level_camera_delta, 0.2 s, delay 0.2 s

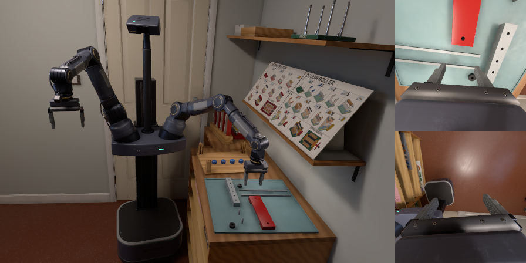R -563 423 1049, 0 100 0, -96 0 -29, 110. L 336 697 1083, 0 100 0, -99 0 -11, 70. Base. Camera 772, 2 37 93, 100 -7 0

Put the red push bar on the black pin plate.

R500500500 L500500500 B602479500
